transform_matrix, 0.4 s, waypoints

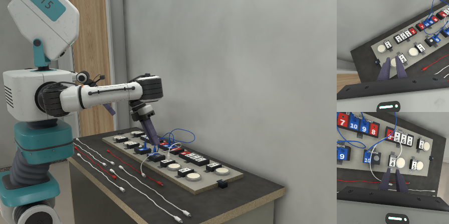R 469 -168 131, 27 -26 -93, -1 -96 27, 19. L 501 338 179, 53 -23 -82, -39 -92 0, 19. Base. Camera -234 -1322 554, 55 81 -21, 82 -56 -3
right matrix: 0.962 -0.007 0.272 0.469 0.066 -0.964 -0.258 -0.168 0.264 0.267 -0.927 0.131; gripper: 0.019
left matrix: 0.754 -0.395 0.526 0.501 -0.321 -0.919 -0.229 0.338 0.573 0.004 -0.819 0.179; gripper: 0.019
base: 0.000 0.000 0.000

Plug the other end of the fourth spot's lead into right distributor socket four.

right matrix: 0.937 0.342 0.066 0.440 0.341 -0.865 -0.368 -0.170 -0.069 0.368 -0.927 0.149
left matrix: 0.754 -0.395 0.525 0.501 -0.322 -0.919 -0.230 0.338 0.573 0.004 -0.819 0.179
